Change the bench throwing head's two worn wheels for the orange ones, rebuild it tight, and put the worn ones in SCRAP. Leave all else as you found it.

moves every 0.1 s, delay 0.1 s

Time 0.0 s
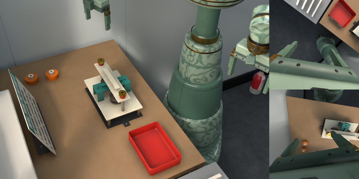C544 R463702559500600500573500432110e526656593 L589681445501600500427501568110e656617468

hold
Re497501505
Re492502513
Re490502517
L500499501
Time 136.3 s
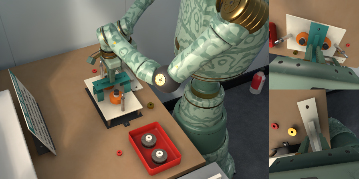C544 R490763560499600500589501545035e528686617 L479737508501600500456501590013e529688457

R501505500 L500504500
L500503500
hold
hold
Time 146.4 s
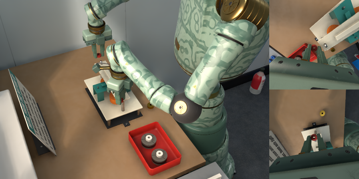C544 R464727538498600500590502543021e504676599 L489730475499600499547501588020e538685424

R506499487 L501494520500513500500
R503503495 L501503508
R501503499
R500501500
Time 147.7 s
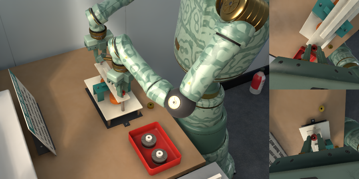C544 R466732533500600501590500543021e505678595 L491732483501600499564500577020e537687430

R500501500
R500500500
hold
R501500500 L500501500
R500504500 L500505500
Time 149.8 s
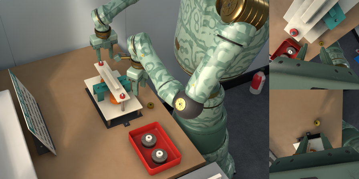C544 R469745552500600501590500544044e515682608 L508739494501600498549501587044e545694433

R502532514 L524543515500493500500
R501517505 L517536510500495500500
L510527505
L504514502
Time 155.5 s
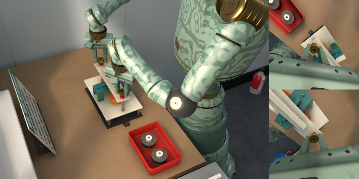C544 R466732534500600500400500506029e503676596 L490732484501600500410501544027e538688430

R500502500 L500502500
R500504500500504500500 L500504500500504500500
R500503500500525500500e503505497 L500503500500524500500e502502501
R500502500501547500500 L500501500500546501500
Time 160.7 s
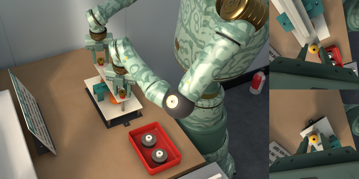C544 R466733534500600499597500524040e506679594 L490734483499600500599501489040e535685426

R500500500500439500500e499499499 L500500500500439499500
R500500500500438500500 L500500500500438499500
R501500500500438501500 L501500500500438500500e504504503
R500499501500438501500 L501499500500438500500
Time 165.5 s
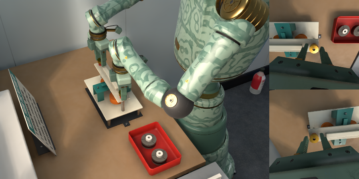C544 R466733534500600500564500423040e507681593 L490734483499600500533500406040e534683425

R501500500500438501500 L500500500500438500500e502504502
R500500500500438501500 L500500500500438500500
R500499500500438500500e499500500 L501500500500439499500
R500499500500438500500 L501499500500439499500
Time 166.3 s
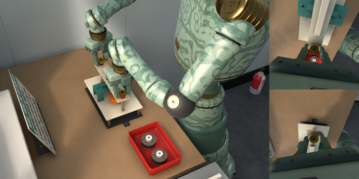C544 R466733534501600500561500579040e505679594 L491734483500600499584500554040e536686428

R500499500500438500500 L500500500500439499500e503504504
R500499500500439500500 L500500500500439499500
R500499501499439500500 L501500500500438499500
R500500500499438500500e501501501 L500499500500438500500
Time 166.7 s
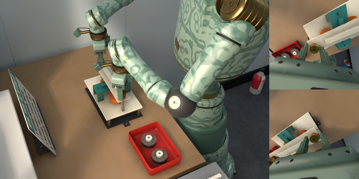C544 R466733534500600501477499597040e504678595 L491734483501600499511501599040e537687429

R500500500500438501500 L500499500500438500500
R501500500500442501460 L500500500501442500460e505505504
R501499500500463500500 L501500501501463500500
hold
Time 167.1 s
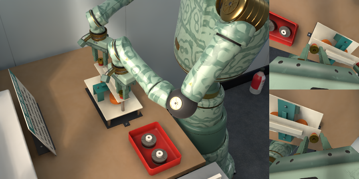C544 R466733534500600501412499547029e504677595 L490734483500600500433500574029e538688430

R500499500500498500500
R500499500500504500500 L501500500500505500500
R500499500500525500500 L501500500500525500500
R500500500500548500500 L501500500500548500500
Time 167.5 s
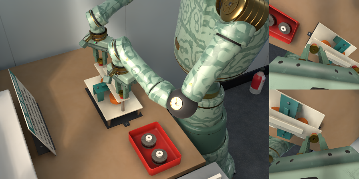C544 R466733534500600501412499548029e504677595 L490734483500600500434500575029e538689430

R500500500500559500500 L501500500499560500500e497497497
R500500500500561500500 L501500500499562501500
R500500500500562500500 L501500500500563501500
R500500500500562500500e503504498 L502500499499563500500e498497497
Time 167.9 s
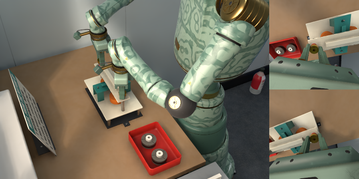C544 R466733534500600501477499597029e504678595 L490734484500600500511500599029e537687429

R500500500500562500500 L501500499499563500500
R500500500500562500500 L501500499499563501500
R500500500500562499500 L501500499499563501500e498497497
R500500500500562499500 L501500499499563501500
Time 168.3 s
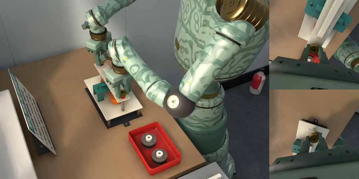C544 R466733534500600500562500578029e505679594 L490734484500600500585500553029e536686428

R500500500500562500500 L501500499499563501500
R500500500500562500500e503504498 L501500499499563501500e499498497
R500500500500562499500 L500500499499563501500
R500500500500562499500 L500500499500563502500
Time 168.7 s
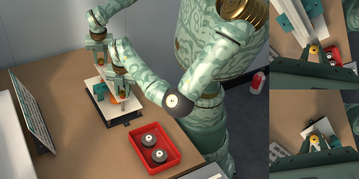C544 R466733534500600499600500500029e506680594 L491734484500600500594500466029e535685427

R500500500500562499500 L500500499500562502500e500498496
R501500500500562499500 L500500499500562501500
R501500500500562499500 L500500499500562501500
R501500500500562499500e504505497 L500500499500562501500e499498497
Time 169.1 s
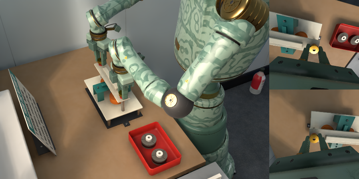C544 R466734534499600500562500422029e507681594 L491734484500600500532500405029e534683426

R501500500500562499500 L500500499500562501500
R501500500500562499500 L500500500500562501500
R501500500500561500500 L500500500500562501500e499498499
R501500500500561500500 L500500500500562501500
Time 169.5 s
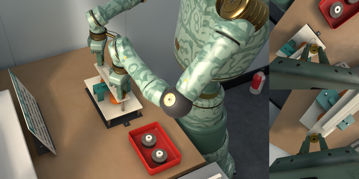C544 R466734534500600500477500403029e508682593 L491734483500600500445500416029e533682425

R501500500500562500500 L500500500500561501500
R501500500500558500500e505505496 L500500500500558501500
R501500500500537500500 L500500500500537501500
L501500500500514501500
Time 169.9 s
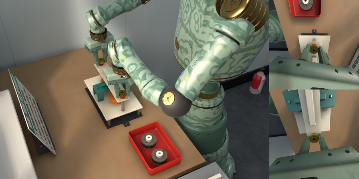C544 R466734534499600500413500451029e510684591 L491734483501600500401501484029e532681424

hold
R500500500500500500500
hold
R500500500500500500511 L501500501500500500511
hold
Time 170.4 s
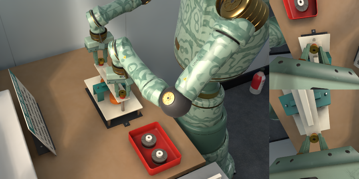C544 R466734534499600500410500456029e510684591 L490734483501600500401501489029e532680424

hold
R501499500 L500499500
R501499500500496500500 L500499500500496501500
R501499500500475500500 L500499500500475500500e503503501
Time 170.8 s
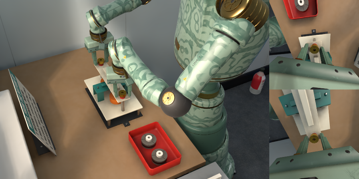C544 R466734534499600500410500455040e510684591 L491734483501600500401501489040e532680424

R500499500499453500500 L500500500500453499500
R500499500499441500500 L499500500500441499500
R500500500500438500500 L500500500500438500500
R500500500500438500500 L500500500500438500500e504505502
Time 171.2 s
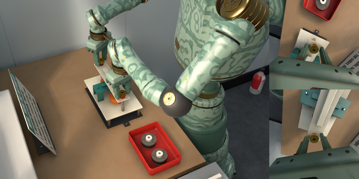C544 R466733534500600499458499409040e509683592 L490734483501600500429501430040e532681425

R500499500500438500500 L500500500500438500500
R501499500500438500500 L500500500500438500500
R500499500499438500500 L500499500500438500500
R500500500499439500500e500499501 L501499500500439499500e503504502
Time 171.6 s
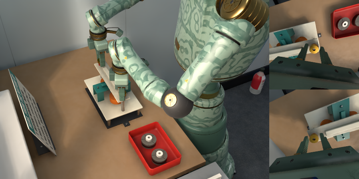C544 R466733534500600500545500411040e507681593 L490734483499600500512500401040e533683425

R501500500500439501500 L501499500501439499500
R501500500500439501500 L501500500500439500500
R500499500500438500500 L500500499500438500500e503504503
R500500500500438500500 L500500500500438499500
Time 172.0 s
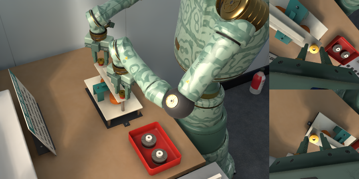C544 R466734534500600500598500479040e507680594 L490734483499600500585501447040e535684426

R500500500500438500500 L500500500500438499500
R501499500500439500500 L500499500500439500500e503504504
R501499500499439500500 L501499500500438500500
R501499500499438500500 L501500500500438499500
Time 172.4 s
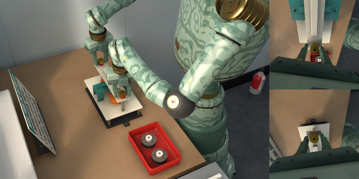C544 R466733534501600500577499563040e505679594 L490734483499600499594501533040e536686427

R500500501500438501500e500500500 L500500500501438499500
R499500501500438501500 L500500500501439500500
R500500500499438500500 L501500500500438500500e504505504
R500499500499439500500 L501499500500438499500
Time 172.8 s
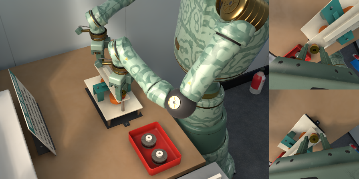C544 R466734534500600501498499600040e505678594 L490734483500600500533500594040e537687428

R501499500500438500500 L500499500500438499500
R500499500500438501500 L500500500500439500500e504504504
R500500500500442500460 L501500500500442500460
R501500500500464500500 L501499501500463500500
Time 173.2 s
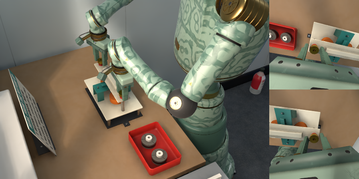C544 R466733534500600501421499561035e504677595 L490734483501600500447501585040e538688430

R500500500500486500500 L500499500500486500500
hold
R500500500500504500500 L500499499500504500500
R500500500500525500500 L500500499500525500500
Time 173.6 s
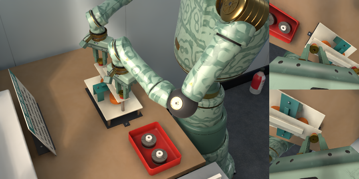C544 R466733534500600501410499543029e504677595 L490734483501600500430501571029e538689431

R501500500500548500500e503504499 L500500499500548501500
R501500500500559500500 L500500499500560501500
R501500500500561500500 L500500499500562501500e498498498
R501500500500562500500 L500500499500563501500
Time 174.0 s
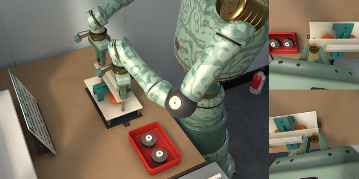C544 R466734534500600501456499590029e504678595 L490734483501600500489500599029e537688429

R501500500500562500500 L500500499500562501500
R501500500500562499500 L500500499499563501500e498497497
R501500500500561499500 L500500499499563501500
R501500500500562500500e503504498 L500500499499563501500
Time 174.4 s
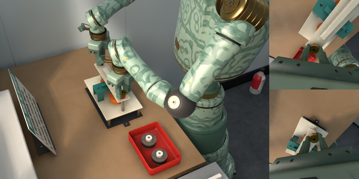C544 R466734534501600500544500590029e505678595 L490734484500600500572500570029e536686428

R501500500500562500500 L500500499499562501500
R501500500500561499500 L500500499499562501500e498498497
R501500500500562499500 L500500499500562501500
R501500500501562499500 L500500499500562502500
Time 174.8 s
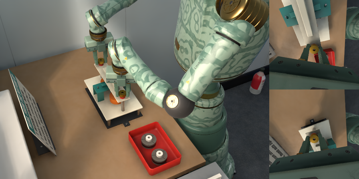C544 R466734534500600499597500522029e506680594 L491734484501600500599499487029e535685427

R501500500501561499500e503503497 L500500499500562502500
R501500500500562499500 L500500499500562502500
R500500500500562499500 L500499499500562502500e499498498
R500500500500562499500 L500499499500562502500
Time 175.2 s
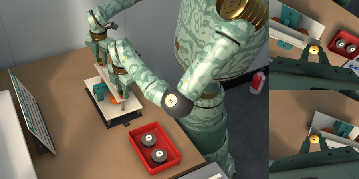C544 R466734534500600500578500438028e507681594 L490734483500600500553500415029e534683426

R500500500500562499500 L501500500500562501500
R500500500500562500500 L501500500500562501500e498497499
R500500500500558500500e505505497 L501500500499560501500
R500500500500539500500 L500500499500540500500
